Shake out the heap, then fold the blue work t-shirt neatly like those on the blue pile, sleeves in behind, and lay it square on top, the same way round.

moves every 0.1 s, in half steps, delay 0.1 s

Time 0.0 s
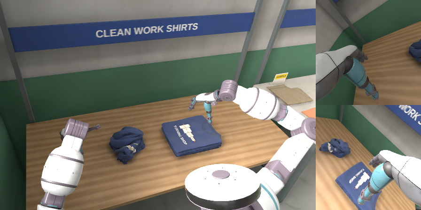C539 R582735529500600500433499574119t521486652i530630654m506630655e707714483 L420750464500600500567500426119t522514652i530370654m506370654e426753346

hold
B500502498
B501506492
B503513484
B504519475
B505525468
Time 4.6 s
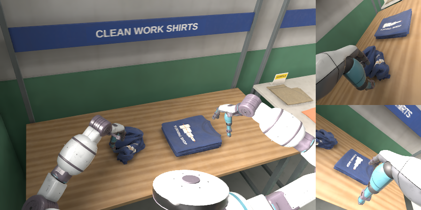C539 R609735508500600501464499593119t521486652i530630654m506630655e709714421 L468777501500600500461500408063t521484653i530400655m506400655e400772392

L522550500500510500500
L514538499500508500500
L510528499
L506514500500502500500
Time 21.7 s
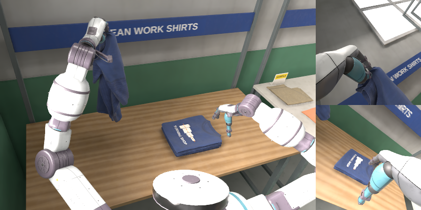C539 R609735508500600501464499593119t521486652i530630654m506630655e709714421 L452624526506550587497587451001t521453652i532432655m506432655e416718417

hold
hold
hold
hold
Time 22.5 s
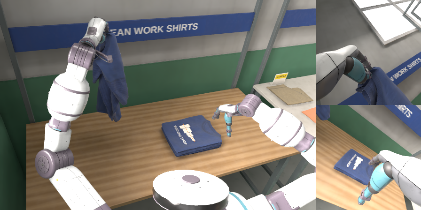C539 R609735508500600501464499593119t521486652i530630654m506630655e709714421 L452624526506550587497587451001t521453652i532432655m506432655e416718417

hold
hold
hold
hold
hold
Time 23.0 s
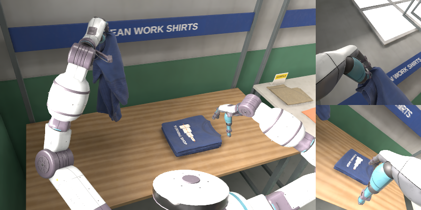C539 R609735508500600501464499593119t521486652i530630654m506630655e709714421 L452624526506550587497587451001t521453652i532432655m506432655e416718417

hold
hold
L500486500
L500422500
L502362498
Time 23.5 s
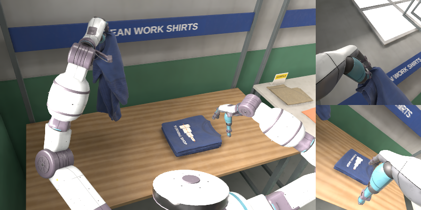C539 R609735508500600501464499593119t521486652i530630654m506630655e709714421 L451623526506550587497587450001t521453652i532432655m506432655e417718417

L507382493
L508460495
L496574502e461564489
L489660507
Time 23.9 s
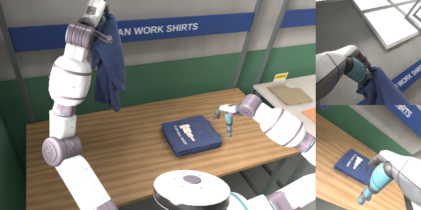C539 R610735508500600501464499593119t521486652i530630654m506630655e709714421 L453604525506550586496587450001t521453652i532433655m506432655e425701419

L487688507
L496620502
L508520495
L511408493
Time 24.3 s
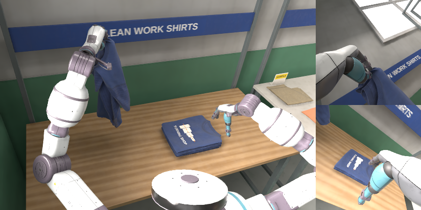C539 R608735509500600500464500593119t521486652i530630654m506630655e709714421 L450634527505549587497587451001t521454652i532433655m506432655e413727415

L510334495e560358521
L506324496e569344515
L502392496
L498488498
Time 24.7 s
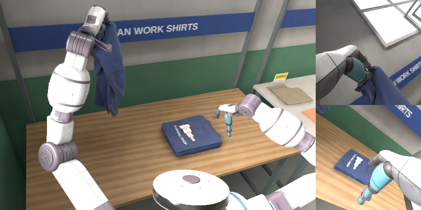C539 R609735508500600501464499593119t521486652i530630654m506630655e709714421 L452608526506550586497587450001t521453652i532433655m506432655e423705418

L490596505
L489670507e428644484
L493674507e434642475
L500602500e465582483
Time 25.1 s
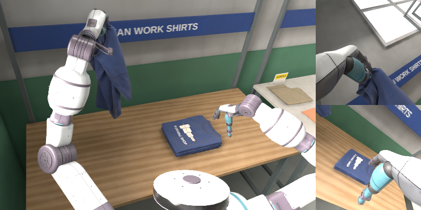C539 R609735508500600501464499593119t521486652i530630654m506630655e709714421 L452621526505549587497587451001t521453652i532433655m506432655e418716417

L506516496
L508446495
L506428498
L502454498
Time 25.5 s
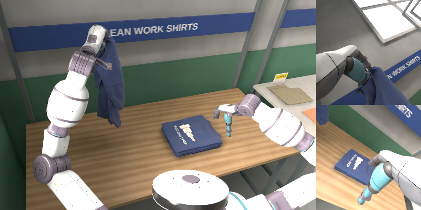C539 R609735508500600501464499593119t521486652i530630654m506630655e709714421 L451630526506549587497587451001t521453652i532433655m506432655e414723416

L498488500
hold
hold
hold
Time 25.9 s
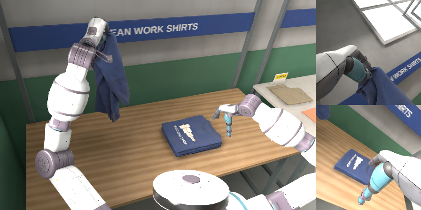C539 R609735508500600501464499593119t521486652i530630654m506630655e709714421 L451624526506550587497587450001t521453652i532433655m506432655e416718417

hold
L500498500
hold
hold
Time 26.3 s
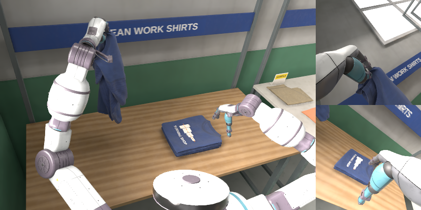C539 R609735508500600501464499593119t521486652i530630654m506630655e709714421 L452624525506550587497587451001t521453652i532433655m506432655e416718417

hold
hold
hold
hold
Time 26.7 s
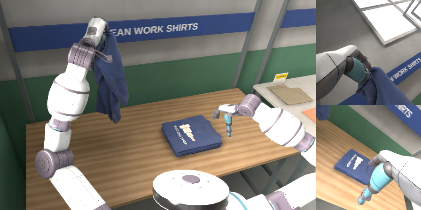C539 R609735508500600501464499593119t521486652i530630654m506630655e709714421 L451624526506550587497587451001t521453652i532433655m506432655e416718417

hold
hold
hold
hold
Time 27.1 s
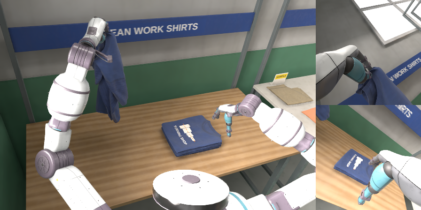C539 R609735508500600501464499593119t521486652i530630654m506630655e709714421 L451624526506550587497587451001t521453652i532433655m506432655e417718417

L504500480500496500500
L509502457498490500500
L515502431498484500500
L519504414498480500500
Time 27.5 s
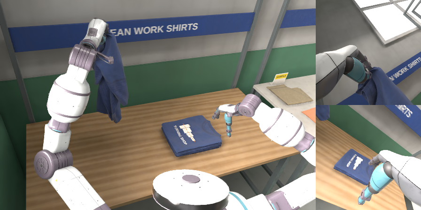C539 R609735509500600500464500593119t521486652i530630654m506630655e709714421 L452624522503550587498587450001t521453652i532433655m506432655e415718415

L523510410496476500500e473488462
L525514414496476500500
L526516418496476500500
L528518422496478498500
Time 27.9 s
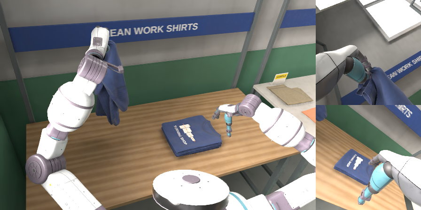C539 R609735508500600501464499593119t521486652i530630654m506630655e709714421 L456626504490551585506586449001t521453652i532433655m506432655e410717409

L528524428494480498500
L531532431494482498500
L529540434494484498500e493486483
L529548436494484498500e490488481
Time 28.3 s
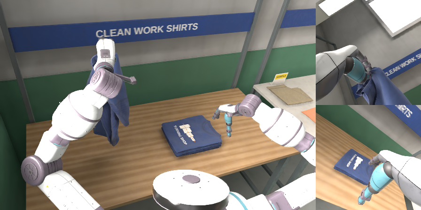C539 R609735508500600500464499593119t521486652i530630654m506630655e709714421 L461631489478553582514585449001t521454652i532433655m506432655e408714406

L525558438494484500500
L525564442494484500500
L522564452494486498500
L519558462496488498500
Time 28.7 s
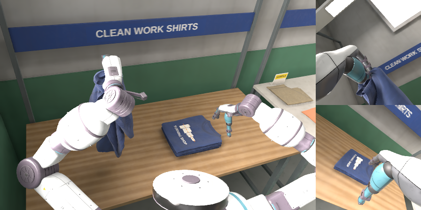C539 R609735508500600501464499593119t521486652i530630654m506630655e709714421 L466643475469555578520584449001t520453652i532433655m506432655e406714402

L514546473496490498500
L510534479496492498500
L505518488
hold
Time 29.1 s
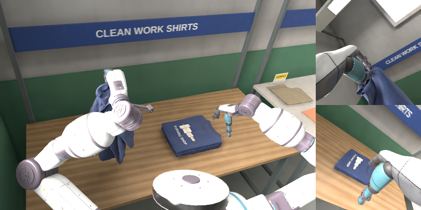C539 R609735508500600501464499593119t521486652i530630654m506630655e709714421 L468653469464557574525582449001t520454652i532433655m506432655e406715402

hold
hold
hold
hold
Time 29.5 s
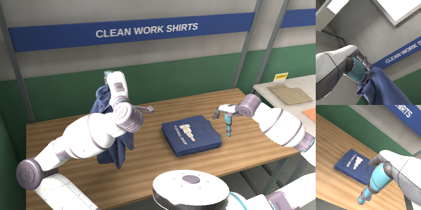C539 R609735508500600501464499593119t521486652i530630654m506630655e709714421 L469654468464557574525582448001t520454652i532433655m506432655e406715402

hold
hold
hold
hold
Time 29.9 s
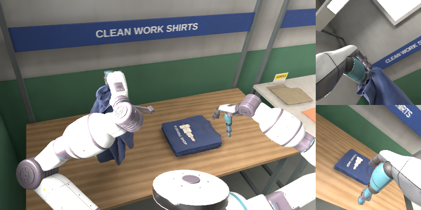C539 R609735508500600501464499593119t521486652i530630654m506630655e709714421 L469654468464558573525582448001t520454652i532433655m506432655e406715402

hold
L500518506498500500500e491508493
L497542512
L494568521496500498500
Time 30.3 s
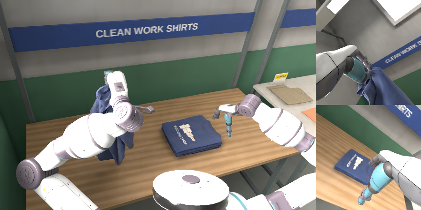C539 R609735508500600501464499593119t521486652i530630654m506630655e709714421 L469655469464558573525582448001t520453652i532433655m506432655e405715401

L490586529494500496500
L489594535492500495500
L491594535492500495500e483562491
L491592535492500497500e485556487
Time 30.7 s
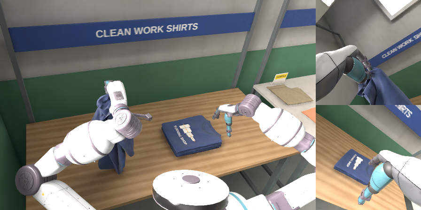C539 R609735508500600501464499593119t521486652i530630654m506630655e709714421 L467671474465561571527579445001t520454652i532433655m506432655e403727401

L491592537492500497500e487558489
L487590541492500497500e491558491
L487588543492500495500e491558491
L488586545492500495500e493552491
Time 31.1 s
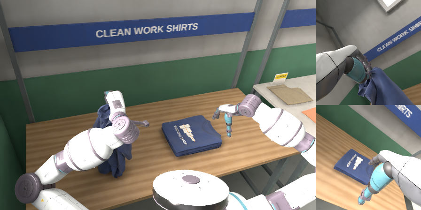C539 R609735508500600501464499593119t521486652i530630654m506630655e709714421 L465691481467566567529575440001t520454652i532433654m506432655e400739399

L486586545492500497500e495552490
L484584549492500497500e497548490
L484584551492500497500
L484584555494500494500
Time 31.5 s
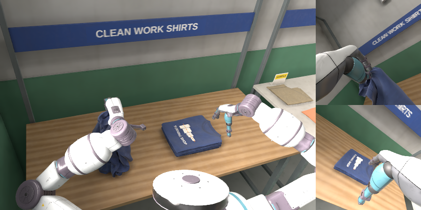C539 R609735508500600501464499593119t521486652i530630654m506630655e709714421 L462709491469571563531570436001t520454652i531433654m506432655e399749397

L484584555494500496500
L483582558492500497500e504542498
L481580560492500497500e504536498
L481580562494500494500e506536500
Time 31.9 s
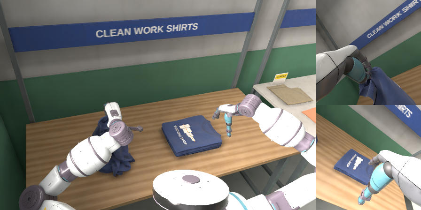C539 R609735508500600501464499593119t521486652i530630654m506630655e709714421 L459726502471576559533565432001t520454652i531434654m506432654e400759396

L481580562494500494500e508536501
L481578562494500496500e510534505
L481574564492500497500e513532509
L483574564492500497500e515530513
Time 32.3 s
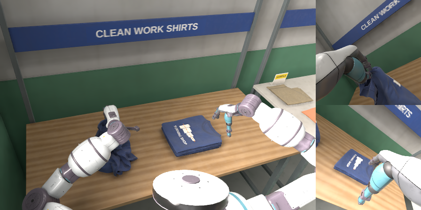C539 R609735508500600501464499593119t521486652i530630654m506630655e709714421 L455743515473580554535560429001t520454652i531434654m506432654e401766397

L483574566492500495500e517526517
L481572566490500495500
L479570568487502493500
L479570570487502493500
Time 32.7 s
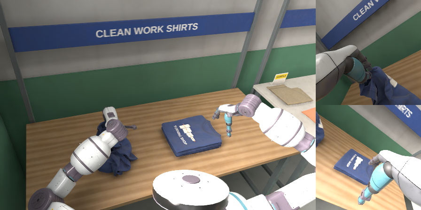C539 R609735508500600501464499593119t521486652i530630654m506630655e709714421 L452758528476584548537554424000t520454652i531434654m506432654e405772400

L480568572487500493500e524514530
L480566572487500493500e527508534
L480564574489500493500e529508536
L478564576489500493500e533508539
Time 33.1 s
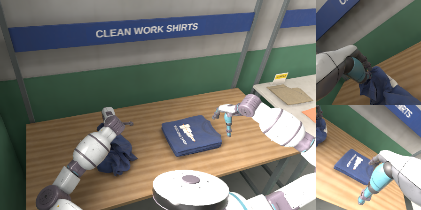C539 R609735508500600501464499593119t521486652i530630654m506630655e709714421 L447773542480590539539544419000t520454652i531434654m506432654e410775407

L478564578487500493500e540506545
L478560578488500495500e542500549
L480560578490500495500e546498551
L482552572490500495500e544494545
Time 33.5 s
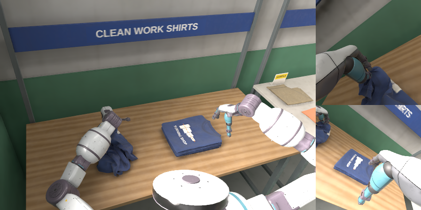C539 R609735508500600501464499593119t521486652i530630654m506630655e709714421 L443787558485594530541534415000t520454652i531434654m506432654e418775416

L483544562492500495500
L486532545494500496500
L491522533
L495508518500500500500
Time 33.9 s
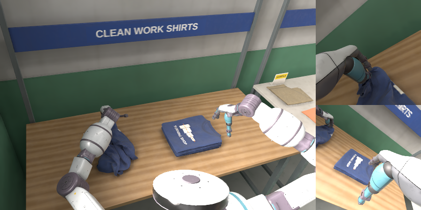C539 R609735508500600501464499593119t521486652i530630654m506630655e709714421 L440797570488597523542526413000t520454652i531434654m506432654e427774425

L498502506500500500500
hold
hold
hold
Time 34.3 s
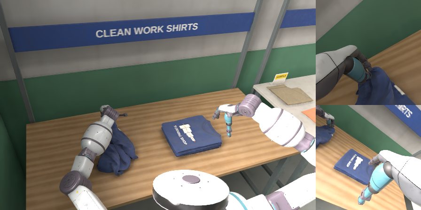C539 R609735508500600501464499593119t521486652i530630654m506630655e709714421 L439798572489597523542525413000t520454652i531434654m506432654e429774427

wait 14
Lt504478492i498513495m500505497
Lt502499498i498494499m500491499
Lt501519501i499477501m500478501
Lt501525501i499478500m500482500
Lt500525501i500477500m500482500
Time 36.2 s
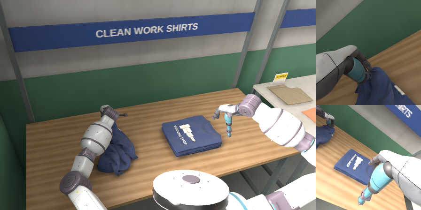C539 R609735508500600501464499593119t521486652i530630654m506630655e709714421 L439798572488597523542526413010t521456652i530427654m506423654e429774426

Lt500512500i500489500m500491500
Lt500503500i500495500
hold
hold
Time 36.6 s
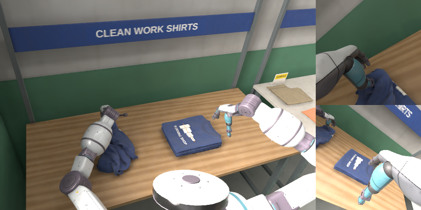C539 R609735508500600501464499593119t521486652i530630654m506630655e709714421 L439798572488597523542526413052t521478653i530406654m506406654e429774426

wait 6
L500484500500502500500
L498468500498504498500
L496448498496508498500
L494440494494510498500
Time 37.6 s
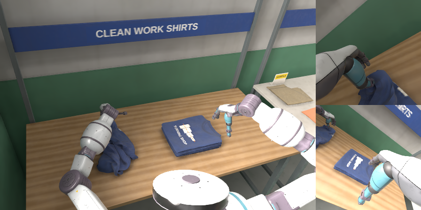C539 R609735508500600501464499593119t521486652i530630654m506630655e709714421 L439794572490597522541524412051t521478653i530406654m506406655e429773427

L491436493496512498500
L489444491496512496500e486464497
L487456487494514496500
L485460485494514498500
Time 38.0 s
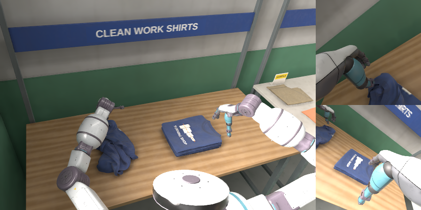C539 R609735508500600501464499593119t521486652i530630654m506630655e709714421 L437782571493598520534521408051t521478653i530406654m506406655e427766427

L484466481494516500500
L482464479494516500500
L478464474494516498500
L475466468494516498500
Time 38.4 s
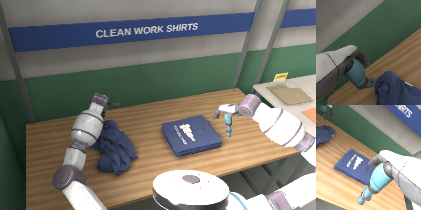C539 R609735508500600501464499593119t521486652i530630654m506630655e709714421 L434775566494599516523517404051t521478653i530406654m506406655e424761425

L473468464494518498500
L473468462494518498500
L471470458494516498500
L468472454494516498500
